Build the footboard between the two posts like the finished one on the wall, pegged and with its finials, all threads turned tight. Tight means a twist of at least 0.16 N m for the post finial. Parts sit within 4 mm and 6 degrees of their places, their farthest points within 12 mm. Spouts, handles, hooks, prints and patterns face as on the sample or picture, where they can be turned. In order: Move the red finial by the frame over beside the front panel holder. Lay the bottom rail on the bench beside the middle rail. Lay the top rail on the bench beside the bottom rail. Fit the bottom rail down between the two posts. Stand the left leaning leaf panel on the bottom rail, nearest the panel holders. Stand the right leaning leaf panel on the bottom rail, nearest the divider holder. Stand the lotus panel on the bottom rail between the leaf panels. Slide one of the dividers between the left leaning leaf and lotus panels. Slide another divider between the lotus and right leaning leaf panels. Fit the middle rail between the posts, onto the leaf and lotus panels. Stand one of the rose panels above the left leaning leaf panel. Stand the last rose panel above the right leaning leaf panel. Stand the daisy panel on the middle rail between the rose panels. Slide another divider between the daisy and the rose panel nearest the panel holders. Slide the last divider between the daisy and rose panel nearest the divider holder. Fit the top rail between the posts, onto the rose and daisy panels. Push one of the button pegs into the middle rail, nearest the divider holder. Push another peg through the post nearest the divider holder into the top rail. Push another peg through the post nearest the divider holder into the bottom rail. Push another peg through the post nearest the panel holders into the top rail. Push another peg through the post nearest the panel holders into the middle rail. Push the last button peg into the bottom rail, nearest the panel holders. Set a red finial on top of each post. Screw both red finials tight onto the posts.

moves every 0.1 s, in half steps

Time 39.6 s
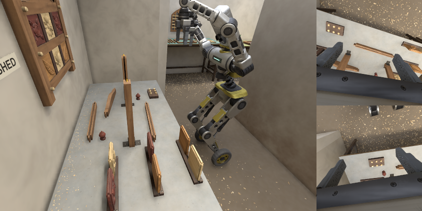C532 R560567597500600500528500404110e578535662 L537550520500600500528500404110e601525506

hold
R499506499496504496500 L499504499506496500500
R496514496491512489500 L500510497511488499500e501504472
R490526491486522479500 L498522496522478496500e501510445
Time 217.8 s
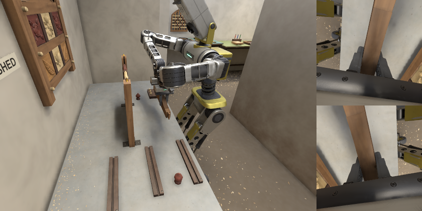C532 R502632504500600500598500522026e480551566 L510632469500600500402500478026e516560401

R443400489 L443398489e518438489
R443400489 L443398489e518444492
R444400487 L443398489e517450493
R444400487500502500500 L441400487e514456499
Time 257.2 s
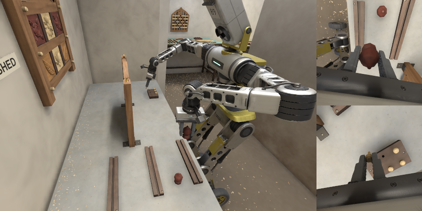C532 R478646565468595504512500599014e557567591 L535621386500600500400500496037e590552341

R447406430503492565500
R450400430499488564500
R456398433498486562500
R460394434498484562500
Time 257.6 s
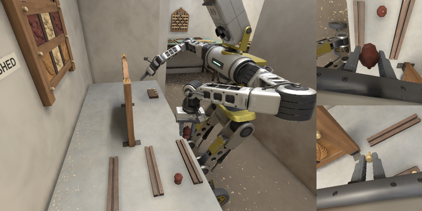C532 R468624550428569500503503600014e562566593 L535621386500600500400500496037e590552341

R463390434496482561500
R466388437496480561500
R469388439496480561500
R474394442496482558500
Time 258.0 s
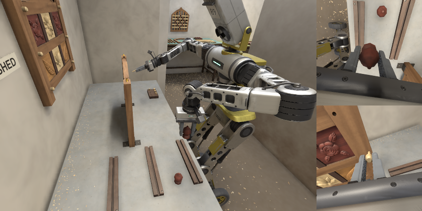C532 R460601536406531487487504599015e562566593 L535621386500600500400500496037e590552341

R479406449498486552500
R484430461499490540500
R489454476500494527500
R494476489498498514500e488494495 Le501500501
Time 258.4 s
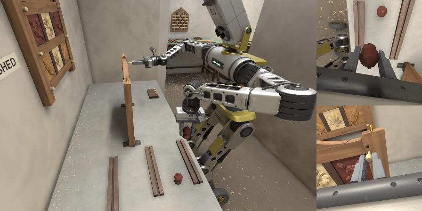C532 R457585528402502479479500598015e557567591 L535621386500600500400500496037e590552341

R497492497499500504500
hold
hold
hold
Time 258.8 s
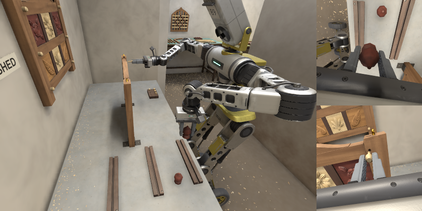C532 R456584527402500479479500598015e557566591 L535621386500600500400500496037e590552341

hold
R494500500
R487498499
R484498499
R486500498
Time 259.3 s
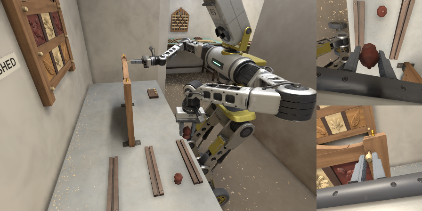C532 R454584527402500479479500598015e555566591 L535621386500600500400500496037e590552341

R487500496
R484500497
hold
R490500499500500500510
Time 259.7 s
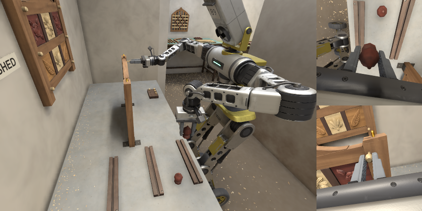C532 R453584527402500479479500598015e554566590 L535621386500600500400500497037e590552341

R493500499
R499502499
R514500502
R524500506
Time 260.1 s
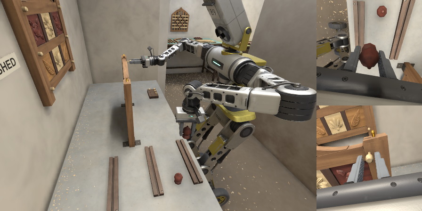C532 R453584527402500478478500598025e554566590 L535621386500600500400500496037e590552341

R526500507
R523500505
R514500502
hold
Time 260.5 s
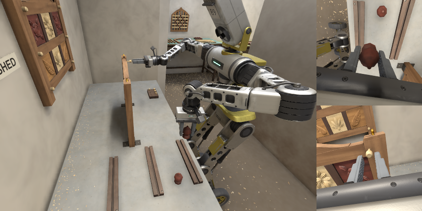C532 R458584528402500479479500598025e558566592 L535621386500600500400500496037e590552341

hold
R500500500500500500476
hold
hold
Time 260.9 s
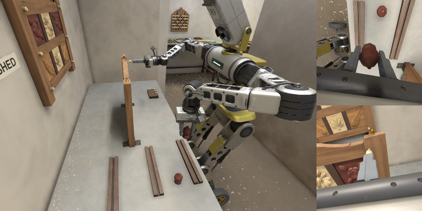C532 R458584528402500479479500598000e558566592 L535621386500600500400500496037e590552341

hold
R497500500
R490500499
R484500497
R483500495
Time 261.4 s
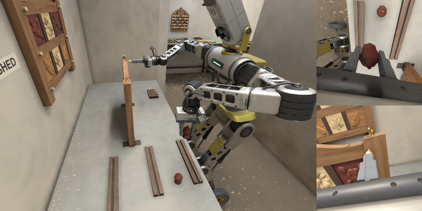C532 R457584528402500479479500598000e557566591 L535621386500600500400500496037e590552341

R481500497
R479500497
R474500496
R473500494
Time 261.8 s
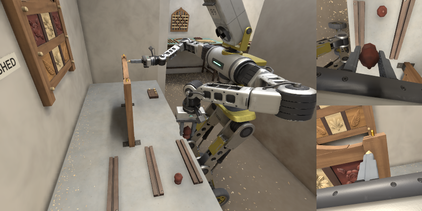C532 R454584527402500479479500598000e555566590 L535621386500600500400500497037e590552342

R473500494
R474500496
R477500495
R481500497
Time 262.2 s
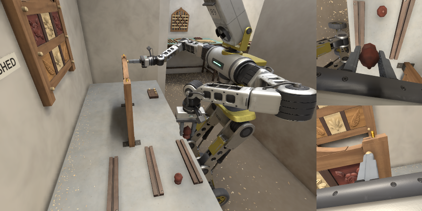C532 R451584526402500479479500598000e552566589 L535621386500600500400500496037e590552341

hold
R486500498
hold
R489500498
R504500501
R522500506500500500532
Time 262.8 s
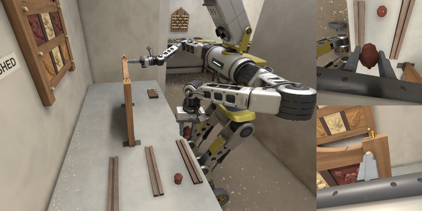C532 R451584526402500479479500598000e552566589 L535621386500600500400500496037e590552341

R539500508
R544504510501500499500
R535524512502502489500
R526546518503506476500
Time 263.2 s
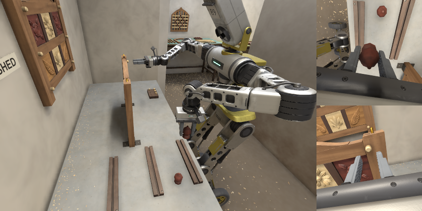C532 R459586529402504479479500598032e559566592 L535621386500600500400500496037e590552341

R533574527504510460500
R541598535505512450500
R549614541507514442500
R553618545508518437500
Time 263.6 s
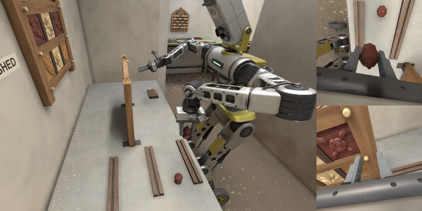C532 R467605536408537488488502599032e565566594 L535621386500600500400500496037e590552341

R555618550507518436500
R558614552504516436500
R560610559502514435500
R563606562501514433500
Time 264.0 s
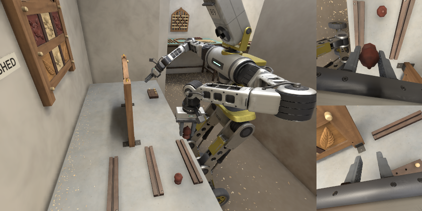C532 R480630547434575500501501600032e566566594 L535621386500600500400500496037e590552341

R563600565497512432500
R564594566495510434500
R560584562495510437500
R554574554496508442500
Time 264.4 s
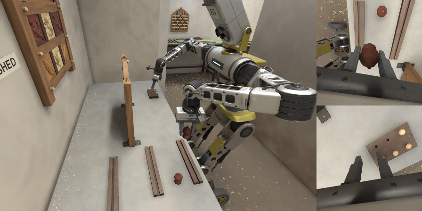C532 R493650561477597502510500599032e562567593 L535621386500600500400500496037e590552341

R540554539495506458500
R527534527497504473500e474502493
R513516512501502487500
R504504504
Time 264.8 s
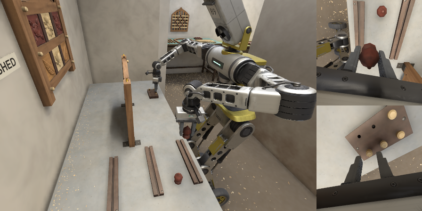C532 R499658568500600500513500599032e557568591 L535621386500600500400500496037e590552341

hold
R500500500500500500500
hold
R499502499
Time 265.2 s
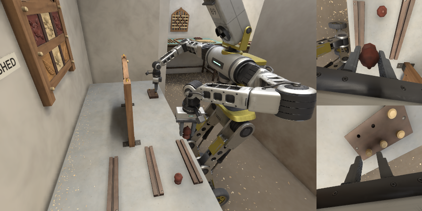C532 R499659568500600500513500599032e557568591 L535621386500600500400500496037e590552341

R500514500
R500528500
R500534500
R500532500
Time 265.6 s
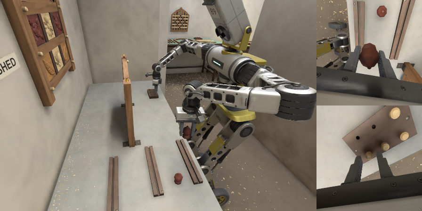C532 R499663568500600500513500599032e555569590 L535621386500600500400500496037e590552341

R500520500
hold
hold
R499498499500500500468
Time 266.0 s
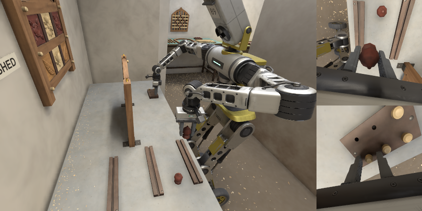C532 R499666568500600500513500599032e554570590 L535621386500600500400500496037e590552341

hold
R500500500
hold
hold
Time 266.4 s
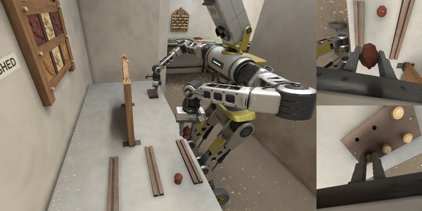C532 R499666568500600500513500599014e554570590 L535621386500600500400500496037e590552341

hold
R500482500
R500466500
R497462500500500503500
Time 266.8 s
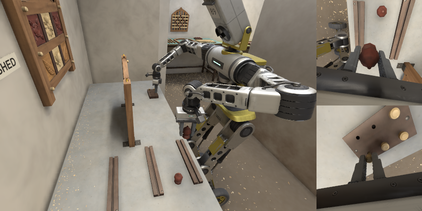C532 R499661568500600500513500599014e556569591 L535621386500600500400500496037e590552341

R493470496502500504500
R484480488507500517500
R471488479511498529500
R456488468516496544500
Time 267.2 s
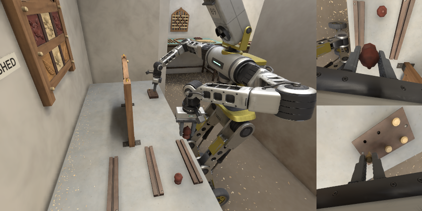C532 R494657565484598507513495599014e558568592 L535621386500600500400500496037e590552341

R443486459520496556500
R438484452520496561500
R435482449517494564500
R434486448512490567500e459522479
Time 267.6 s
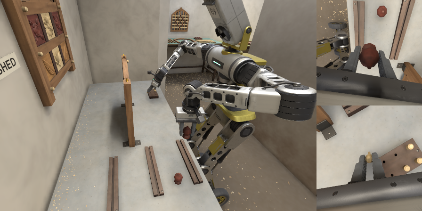C532 R481654554442580518513488598014e554570590 L535621386500600500400500496037e590552341

R432490444506484568500
R432496438499478567500
R436506437493474561500
R440514438487470559500
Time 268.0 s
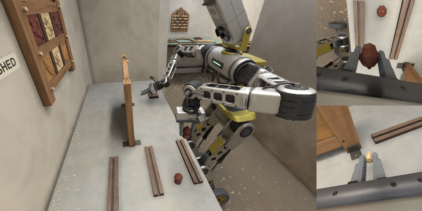C532 R467654541411545504501493600015e545578584 L535621386500600500400500496037e590552341

R446518440486468557500
R453518444486470555500e465570447
R461516451487476550500e466568439
R471512463491482537500
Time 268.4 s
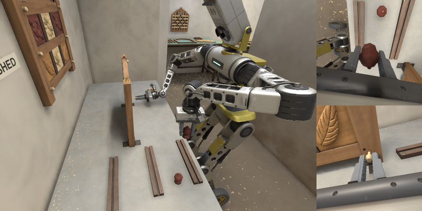C532 R458658529402508482482500598015e538593573 L535621386500600500400500496037e590552341

R482508475494488524500
R491502489496496513500
R497500497499500504500
hold
hold
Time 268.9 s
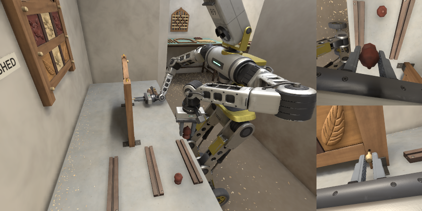C532 R456659527402500479479500598015e536598568 L535621386500600500400500496037e590552341

R493498499501500499500
R486498498
R483498498501500499500
R486500498
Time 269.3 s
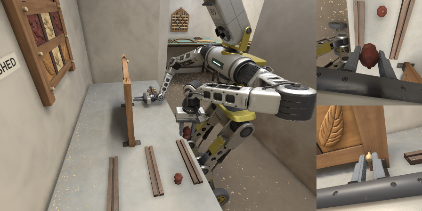C532 R454659527402501479479499598015e535598567 L535621386500600500400500496037e590552341

R484498497
R481496497
hold
R486496498500500500510
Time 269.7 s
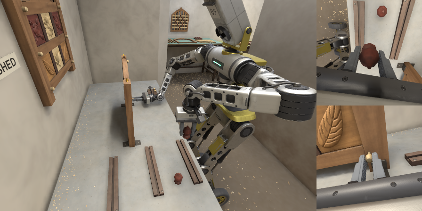C532 R453659527402501478478499598015e535598567 L535621386500600500400500497037e590552341

R489498498
R497502500
R516502503
R526500507
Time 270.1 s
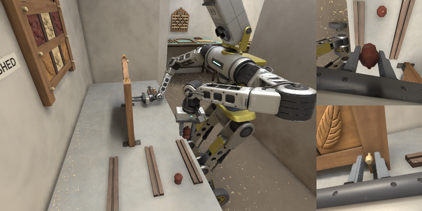C532 R453658527402501478478499598025e535598567 L535621386500600500400500496037e590552341

R527502506
R524502506
hold
R506500500
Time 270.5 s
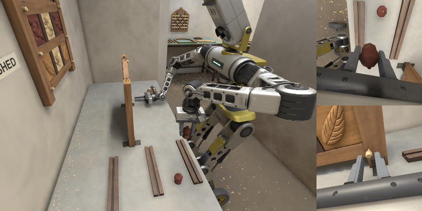C532 R458659528402501479479499598025e537597569 L535621386500600500400500496037e590552341

hold
R500500500500500500476
hold
hold
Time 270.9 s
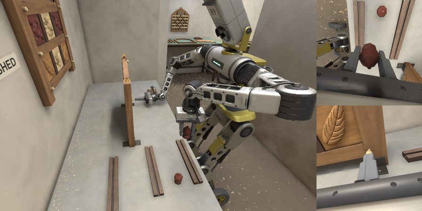C532 R458659528402501478478499598000e537597569 L535621386500600500400500496037e590552341

hold
R496500499
R487500496
R481498497
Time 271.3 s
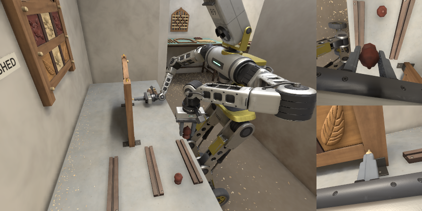C532 R457659528402501478478499598000e537598569 L535621386500600500400500496037e590552341

R480496495
R477494495
R471494493
R468496493
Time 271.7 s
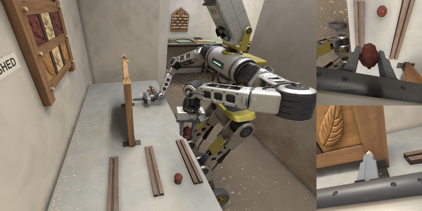C532 R455659527402502478478499598000e536598568 L535621386500600500400500497037e590552342

R467496495
R467494495
R468494493
R473496494
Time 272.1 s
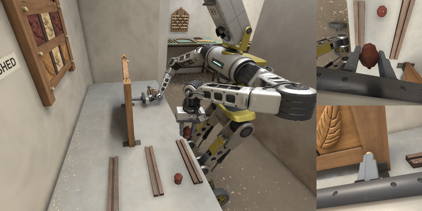C532 R451659526402502478478499598000e535598566 L535621386500600500400500496037e590552341

hold
R481496497
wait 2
R500496500
R520498505499500501532e503492508
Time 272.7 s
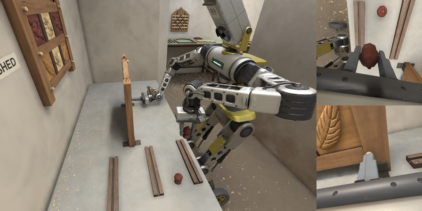C532 R451658526402501478478499598000e535598566 L535621386500600500400500496037e590552341

R537500509500500500500
R545502513500502497500
R535498524502506489500
R524492536506510476500
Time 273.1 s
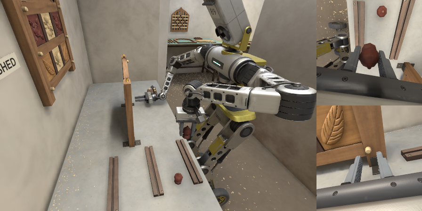C532 R459659529402505480480500598032e538595571 L535621386500600500400500496037e590552341

R523482555511518461500
R533476571512526451500
R539474579513530447500
R544476580516532444500
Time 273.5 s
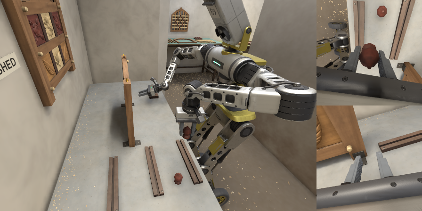C532 R465654544407538499497495600032e546581584 L535621386500600500400500496037e590552341

R548482581514530443500
R554488581510528441500
R559498578502522438500
R562508569497518435500
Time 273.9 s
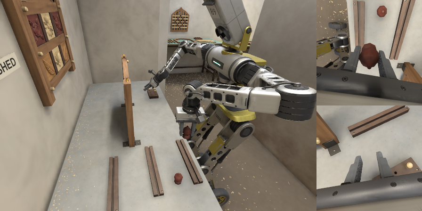C532 R475651559429568518512486598032e556570591 L535621386500600500400500496037e590552341

R561518561488512435500
R562526553480506436500
R560526546477504439500
R556524540476502443500
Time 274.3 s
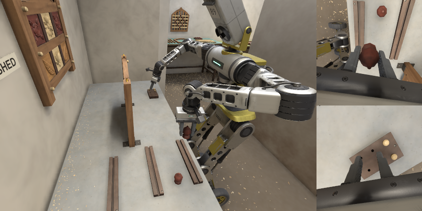C532 R490655573474596512513492599032e561567593 L535621386500600500400500496037e590552341

R545520527479502454500
R532514518486502468500
R519508509492500482500
R507504504497500492500
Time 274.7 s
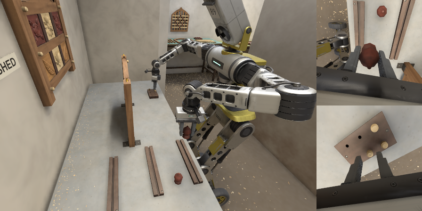C532 R497658577499600500513500599032e558568592 L535621386500600500400500496037e590552341

hold
hold
R501502501
R503516500
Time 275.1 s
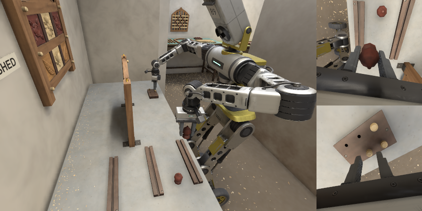C532 R497658577500600500513500599032e558568592 L535621386500600500400500496037e590552341

R503530500
R500536500
R500532500
R500520500
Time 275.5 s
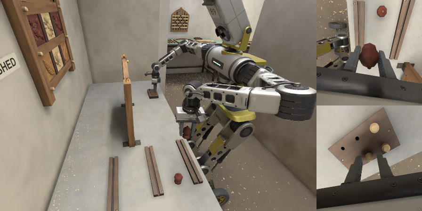C532 R497664577500600500513500599032e555570590 L535621386500600500400500496037e590552341

hold
hold
R500500500500500500468
hold
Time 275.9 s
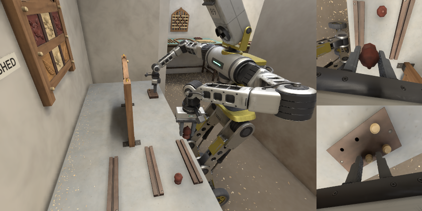C532 R497666577500600500513500599029e555570590 L535621386500600500400500496037e590552341

hold
hold
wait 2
R500482500
R501466499
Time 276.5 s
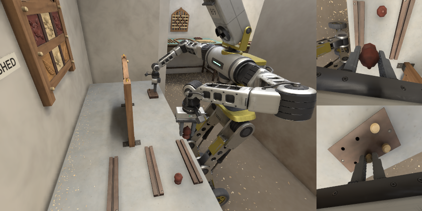C532 R497664577500600500513500599014e555569591 L535621386500600500400500496037e590552341

R501462499
R498466493
R497472476500498503500
R498474452499496507500
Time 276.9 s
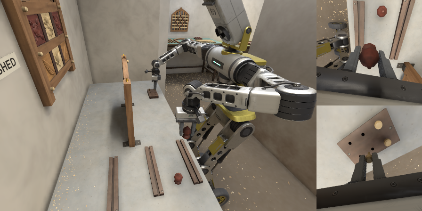C532 R497657574498600500512500599014e559568592 L535621386500600500400500496037e590552341

R493466427501496511500
R492458407499494513500
R492454396501494514500
R492454393501494514500
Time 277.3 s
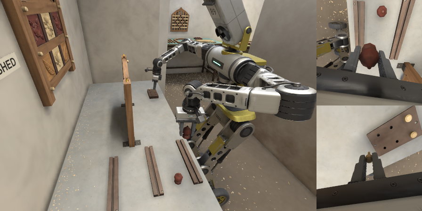C532 R495648554488599501508500600014e558567592 L535621386500600500400500496037e590552341

R490452391499494516500e464492486 Le499500501
R490452391499492516500
R490450391499492516500
R492452390499494516500
